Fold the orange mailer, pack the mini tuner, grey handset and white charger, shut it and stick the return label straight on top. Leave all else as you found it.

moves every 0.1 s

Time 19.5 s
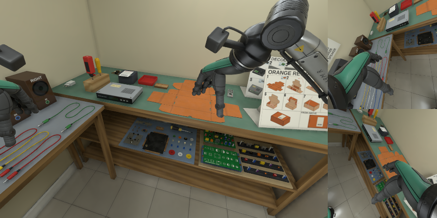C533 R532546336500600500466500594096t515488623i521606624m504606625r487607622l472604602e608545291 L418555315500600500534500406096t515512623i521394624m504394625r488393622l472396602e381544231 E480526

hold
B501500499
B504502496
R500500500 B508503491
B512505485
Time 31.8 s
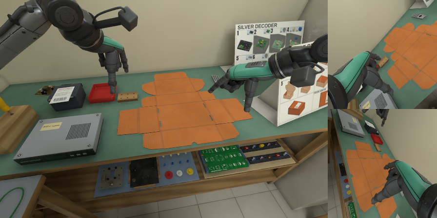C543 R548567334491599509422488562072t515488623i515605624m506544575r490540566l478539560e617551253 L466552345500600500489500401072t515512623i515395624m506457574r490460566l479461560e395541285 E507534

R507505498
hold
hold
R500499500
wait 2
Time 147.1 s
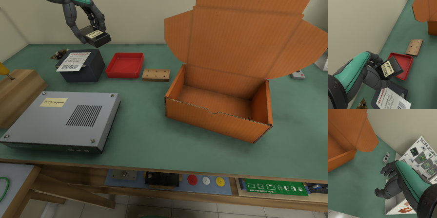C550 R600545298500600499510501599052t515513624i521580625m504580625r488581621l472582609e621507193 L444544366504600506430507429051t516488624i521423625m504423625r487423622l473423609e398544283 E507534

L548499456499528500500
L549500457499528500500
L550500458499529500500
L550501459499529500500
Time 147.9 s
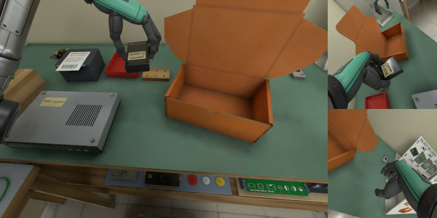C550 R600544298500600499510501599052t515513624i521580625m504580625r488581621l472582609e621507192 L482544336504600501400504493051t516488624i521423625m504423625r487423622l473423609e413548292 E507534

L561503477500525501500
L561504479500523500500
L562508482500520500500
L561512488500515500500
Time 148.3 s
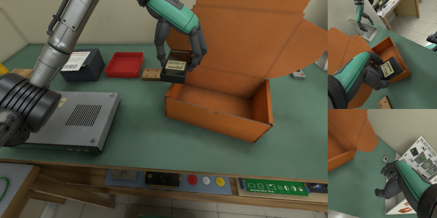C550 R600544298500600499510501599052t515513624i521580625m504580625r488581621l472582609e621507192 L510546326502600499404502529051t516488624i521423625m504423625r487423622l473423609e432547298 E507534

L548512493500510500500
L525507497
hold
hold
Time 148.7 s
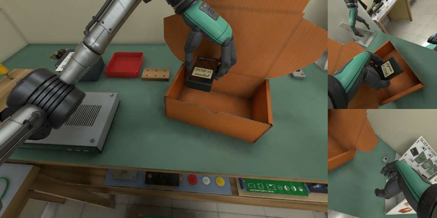C550 R600545298500600499510501599052t515513624i521580625m504580625r488581621l472582609e620507192 L523550325502600499408502538051t516488624i521423625m504423625r487423622l473423609e442546300 E507534

hold
L500499500
hold
hold
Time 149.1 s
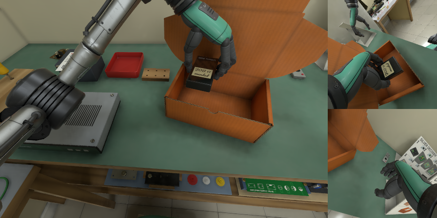C550 R600545298500600499510501599052t515513624i521580625m504580625r488581621l472582609e621507192 L523550325502600499407502538051t516488624i521423625m504423625r487423622l473423609e442546300 E507534

L500499501
hold
L500499500
hold
Lt497476496m500507499r501503500l500501500
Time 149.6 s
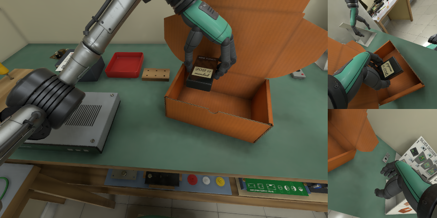C550 R600544298500600499510501599052t515513624i521580625m504580625r488581621l472582609e621507192 L523550325502600499407502538051t516488624i521423625m504423625r487423622l473423609e442546300 E507534

hold
R500501500 L500500500e497496499
Re501493499 L500501500e497494497
Re501488499 Le497491494
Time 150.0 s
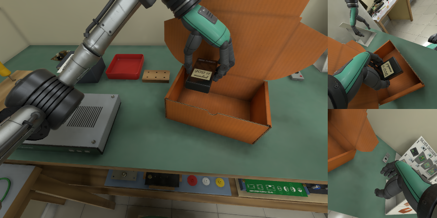C550 R600547299500600499510501599052t515513624i521580625m504580625r488581621l472582609e621508193 L523552326502600499407502538051t514488624i521423625m504422626r488422622l473423609e442547300 E507534

R500501499e502485499 Le498490491
Re503484500 Lt500476496r501504499e498487490
R500501500e504482500 Le497485489
Re504482501 Le498484489
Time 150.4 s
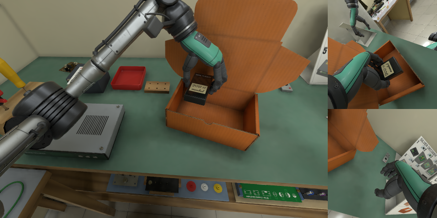C547 R600555303500600499510501599052t515513624i521580625m504580625r488581621l472582609e622510197 L524560330502600499407502538051t514488624i521423625m504422626r488422622l473423609e441551300 E507534

Re504482501 L500500500e498484489
Re503484501 Le499484490
R500500500e503486501 Le499486491
Re502489501 L500499500e499488492
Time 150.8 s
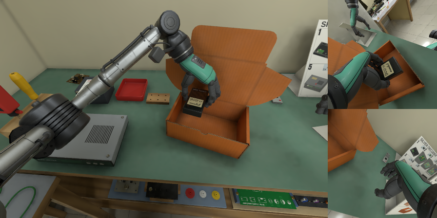C545 R601567308500600499511501599052t515513624i521580625m504580625r488581621l472582609e624515202 L524572335502600499407502538051t514488624i521423625m504422626r488422622l473423609e441556301 E507534

R500499500e502491501 Le500490494
Re501494500 L500498500
hold
Lt501476496
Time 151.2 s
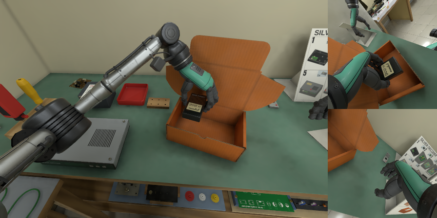C544 R601570309500600499511501599052t515513624i521580625m504580625r488581621l472582609e625516204 L524575336502600499407502538051t514488624i521423625m504422626r488422622l473423609e442556301 E507534

L500499500
hold
hold
L501521498500500499500
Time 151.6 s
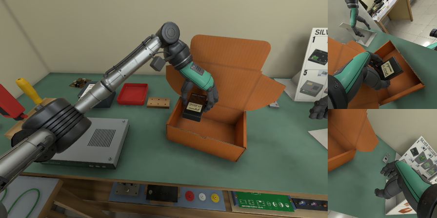C544 R601570309500600499511501599052t515513624i521580625m504580625r488581621l472582609e625516204 L524575336502600499407502538051t515488624i521423625m504423626r488422622l473423609e442556301 E507534

L503544497500499499500
L502556497
L501548500
L501538500
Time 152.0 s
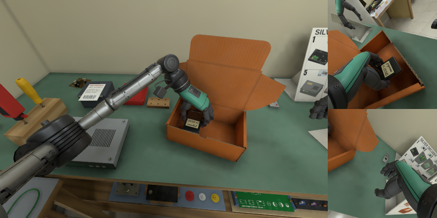C544 R601570309500600499511501599052t515513624i521580625m504580625r488581621l472582609e625516203 L525596335503600499407503537051t515488624i521423625m504423626r488422622l473423609e440565297 E507534

L501527499
L500514499
hold
hold
hold
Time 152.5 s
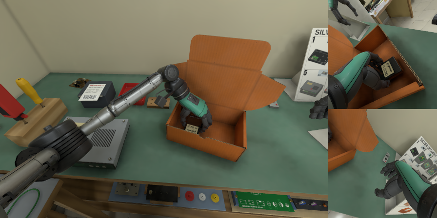C544 R601570309500600499511501599052t515513624i521580625m504580625r488581621l472582609e625516203 L525602335503600499407503537051t515488624i521423625m504423626r488422622l473423609e440568295 E507534

hold
Ri500501500
Rt500495501i500509499m500503500
Rt499479499i500525495m500517498r500509500l500504499
Rt499464493i500539488m500534493r500527496l499516496
Rt500462486i500537485m500540487r500539489l498532486
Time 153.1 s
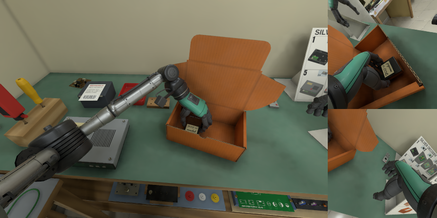C544 R601570309500600499511501599093t514493623i521604621m504598623r488592621l472588608e625516203 L525602335503600499407503537051t515488624i521423625m504423626r488422622l473423609e440568295 E507534

Rt501471484i500523488m500533485r500535486l497534479
Rt500485488i500512492r500521489l500522483 Lt501476496m500507498r500503500
Rt500494493r500512492l500510490
Rl500506493
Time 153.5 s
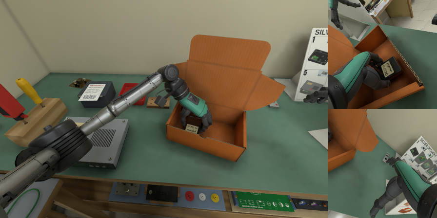C544 R601570309500600500511501599096t515465608i521628608m504629609r488626608l470621589e625516203 L525602335503600499407503537051t516488624i521423625m504423625r488422622l473423609e440568296 E507534

Rt500502502i500497502m500497502r500500501l500501498 Lt500482498i499509499m500505499r500502500
Rt500504503i500497502m500498501 L500500500t500494500i500503500m500502500r500501500l500501500
Rt500502501m500498502r500499501 L500501500t500501500i500499500m500499500r500499500l500499500
Rt500503502i500498501r500499501 Lt500501500m500499500r500498500l500498500
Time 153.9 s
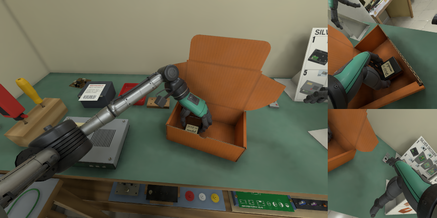C544 R601570309500600500511501599096t515467609i521627609m504628610r488628607l470622586e625516203 L525602335503600499407503537053t516490625i521422626m504422626r488422622l473423609e440568295 E507534

Rt500508505i500496502m500497501 Lt500501500i500498500m500498500r500497500l500497500
Rt500499500i500501500m500499500 Lt500502500i500498500m500497500r500497500l500497500
Rt500503502i500498501m500498501 Lt500505500i500493500m500493500r500493500l500493500
Rt500496497i500502499m500501500l501499502 Lt499508500i500490500m500489500r500489500l500490500
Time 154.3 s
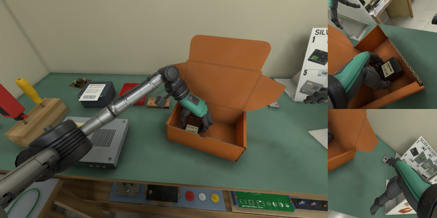C544 R601570309500600500511501599096t515470611i521626610m504626611r488627608l470622586e625516203 L525602335503600499407503537057t516492625i521420626m504419626r488419622l473420609e440568295 E507534

Ri500501500 L500497500t499505500m500492500
Rt500497498l500499501 L500480500t499502500
Rl500501499 L499460499t500499500l500497499
L497445499500499500500e497478511
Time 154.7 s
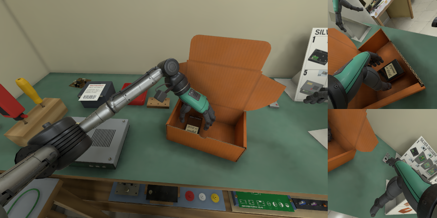C544 R601570309500600499511501599096t515467609i521627610m504627611r488627608l470622587e625516203 L525594335503600499407503537072t515497625i521410626m504410626r488409622l473410609e440566297 E507534

L492442498500497500500e494476511
L479448500500492501500
L465458502499485501500
L450470505499477501500
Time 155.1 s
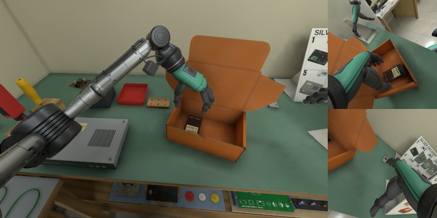C544 R601570309500600500511501599096t515467609i521627610m504627611r488627608l470623586e625516204 L518574335502600500404502527071t515497625i521410626m504410626r488409622l473408608e433559299 E507534

L441477506500473501500
L437480506500471501500
L437480505499471501500
L437483501499471502500
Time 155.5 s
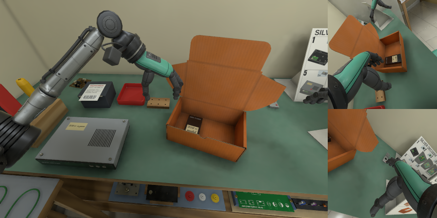C544 R601570309500600499511501599096t515467609i521627610m504627611r488627608l470623586e625516203 L497566337502600501400502493071t515497625i521410626m504410626r488409622l473408608e412558292 E507534

L437486496498471502500e448488469
L438490489498471503500
L437492483498471503500
L437494480498472503500
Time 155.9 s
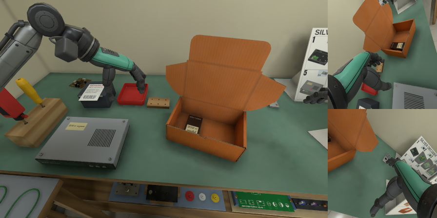C544 R601570309500600499511501599096t515467609i521627610m504627611r488627608l470623586e625516203 L468560334499600499414499449071t515497625i521410626m504410626r488409622l473408608e391552277 E507534

L438494480497472502500
L445495482497475502500
L452495485497478502500
L457495486498480502500e482428440
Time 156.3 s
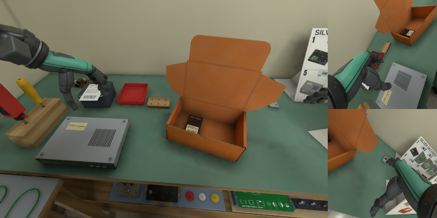C544 R601570309500600500511500599096t515467609i521627610m504627611r488627608l470623586e625516204 L445558326498600495438495422071t515497625i521410626m504410626r488409622l473408608e375536253 E507534

L455495484498479502500e493424435
L450495482498477502500e504435435
L446496477498474502500e512450435
L444498473499471501500
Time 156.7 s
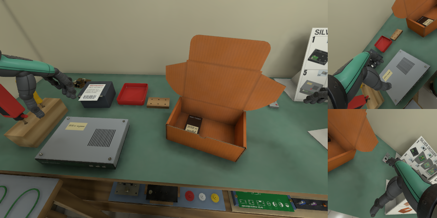C544 R601570309500600500511501599096t515467609i521627610m504627611r488627608l470623586e625516204 L428556320498600493461492408071t515497625i521410626m504410626r488409622l473408608e375509227 E507534

L443499469499468501500
L444500467499467501500
L444500466499467501500e523494449
L444499467500468501500e515515456
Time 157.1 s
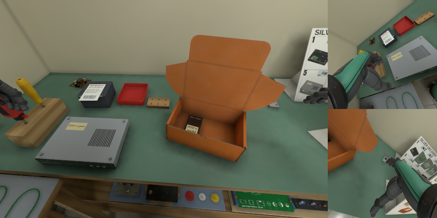C544 R601570309500600500511501599096t515467609i521627610m504627611r488627608l470623586e625516204 L403556305502600492510492401071t515497625i521410626m504410626r488409622l473408608e385500203 E507534

R504499514500501500500 L443500470500468501500e507527466
R508498532500502499500 L443500474499468501500e503528477
R512499546500503500500 L442501485499467502500e497522492
R513501550500503500500 L442503499499467502500e492508508
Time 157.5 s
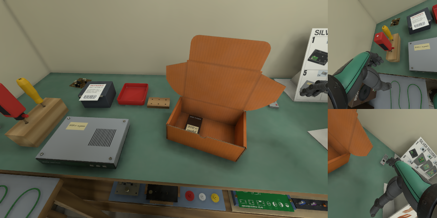C544 R603569317500600500512500599096t515467609i521627610m504627611r488627608l470623586e628526215 L384556295506600494548492412071t515497625i521410626m504410626r488409622l473408608e388511192 E507534

R513500550500503500500 L441504509500467502500e488495521
R512500549501503499500 L441505514500468503500e486490529
R512503547501503499500 L443508521500470503500
R513509547 L447511529500473502500e481495547
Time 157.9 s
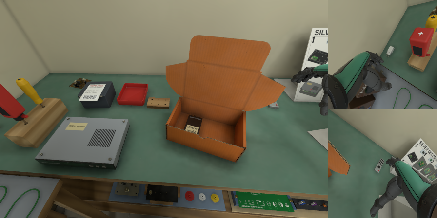C544 R609570339500600500517500598096t515467609i521627610m504627611r488627608l470623586e625544236 L357559299506600497584493446071t515497625i521410626m504410626r488409622l473408608e382509202 E507534

R514513547501502499500 L452515539500477501500e480502555
R514515547 L457517546500480500500
R513516546501502499500 L461521550499482500500
R513516546501502499500e478502540 L462524551499482500500
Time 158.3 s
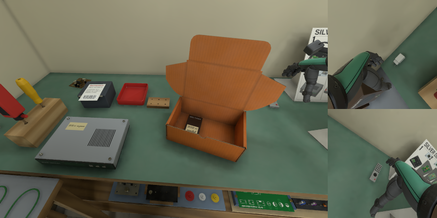C544 R615576358500600500519500598096t515467609i521627610m504627611r488627608l470623586e617550253 L339564315508600498596492473071t515497625i521410626m504410626r488409622l473408608e374513225 E507534

R513516546501502499500 L465532550500483499500
R514515546501502499500 L470538547500484499500
R510511533 L481532532500489499500
R506505516 L493518515499494500500
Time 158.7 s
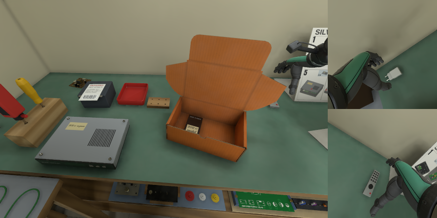C544 R619582375500600499522501598096t515467609i521627610m504627611r488627608l470623586e607548268 L327577332510600500599490494071t515497625i521410626m504410626r488409622l473408608e374532249 E507534

L499504503500498501500
L502499499
hold
R500504501 L501507500t500497500i500503500m500504500r500503500l500506501
